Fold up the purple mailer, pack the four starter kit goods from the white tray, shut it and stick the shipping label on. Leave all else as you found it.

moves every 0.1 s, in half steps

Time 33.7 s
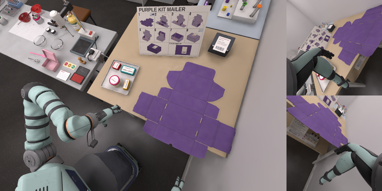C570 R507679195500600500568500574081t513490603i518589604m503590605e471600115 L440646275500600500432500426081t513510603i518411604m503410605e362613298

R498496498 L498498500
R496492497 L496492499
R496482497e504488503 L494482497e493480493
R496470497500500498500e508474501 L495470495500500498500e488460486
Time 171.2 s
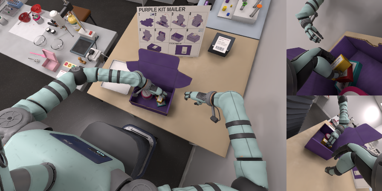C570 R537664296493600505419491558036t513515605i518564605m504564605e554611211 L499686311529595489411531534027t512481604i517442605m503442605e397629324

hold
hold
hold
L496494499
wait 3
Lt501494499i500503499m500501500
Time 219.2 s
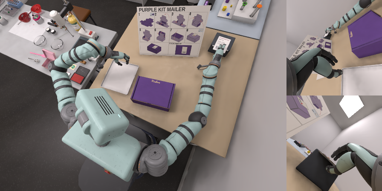C570 R595684384543552573526415545027t513519604i518559605m504559605e544677272 L446662359507600501403507477024t513479605i518442605m503442606e351645348

Ri500496500m500495500
Rt500504500i500496500m500495500
Rt500504500i500496500m500495500
Rt500504500i500496500m500495500
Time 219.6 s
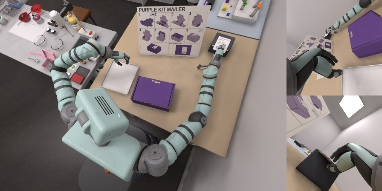C570 R595684384543552573526415545016t513525604i518554605m504553605e544677272 L446662359507600501403507477024t513479605i518442605m503442606e351645348

Rt500504500i500496500m500494500
Rt500504500i500495500m500494500
Rt500504500i500495500m500494500
Rt500504500i500495500m500499499
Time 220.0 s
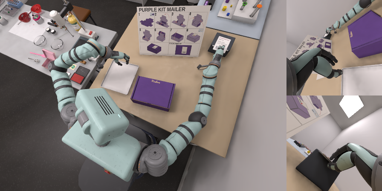C570 R595684384544552573526415545006t513529605i518549605m504547606e545677272 L446662359507600501403507477024t513479605i518442605m503442606e351645348

Rt499504500i500495500m500500499
Rt499505500i500495500
Rt500505500i500500499 L500496498
Rt500502499i500497499m500499500
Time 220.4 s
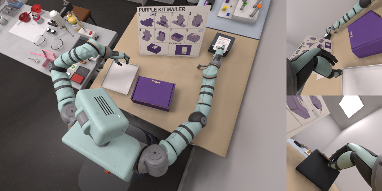C570 R595683384544552573526415545003t513531605i518547606m504548605e545677272 L446662359507600501403507477024t513479605i518442605m503442606e351645348

Rt501508497i499493497m500497499
Rt501512495i499488496m500495498
Rt502516494i499487495m500494497
Ri499487495
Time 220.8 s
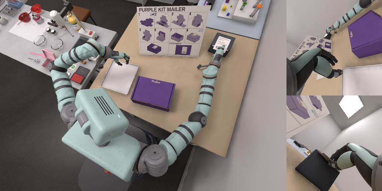C570 R595683384544552574526414545000t513535604i518546606m503547605e544677272 L446662359507600501403507477024t513479605i518442605m503442606e352645348

Rt501512495
Ri498487494m501494497
hold
R497496495
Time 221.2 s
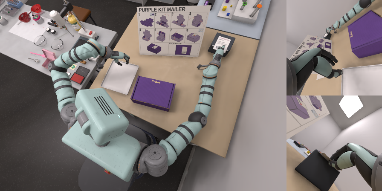C570 R595683384544552574526414544000t513535604i517545606m504547605e544677272 L446662359507600501403507477024t513479605i518442605m503442606e352645348

R497486495
R497472495
R498450498
R500428500
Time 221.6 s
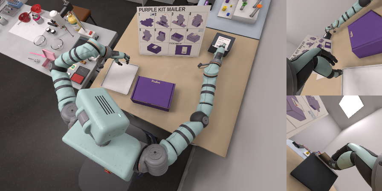C570 R596678385543552573527415545000t512536603i517544605m504545604e546674272 L446662359507600501403507476024t513479605i518442605m503442606e351645348

R500416500
R500414500
R489416492504498501500
R472422475508496499500e528464467
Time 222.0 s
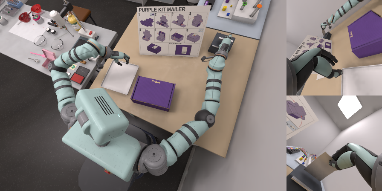C570 R595661385543551574526414544000t512536603i517544605m504545604e550663270 L446662359507600501403507477024t513479605i518442605m503442606e351645348

R446446441509494497500
R422474415509492497500
R412496405504492499500
R412512405500492500500e529506410
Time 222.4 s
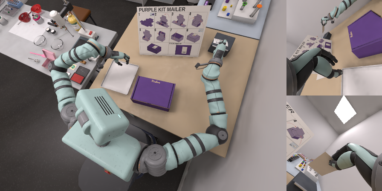C570 R580654369540547579523412541000t512536603i517544605m504545604e560662251 L446662359507600501403507477024t513479605i518442605m503442606e351645348

R411522407496492501500e521498416
R413526409494492501500e514494423
R418526412494492501500e509490430
R427524422494492501500e506486442
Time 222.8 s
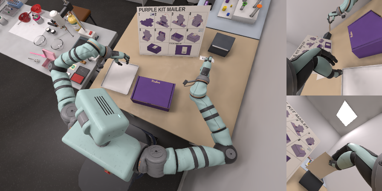C570 R561660349536550579521414546000t512536603i517544605m504545604e564660232 L446662359507600501403507477024t513479605i518442605m503442606e351645348

R456514453494494501500e501494472
R484504485e499502494
Re500502502
hold
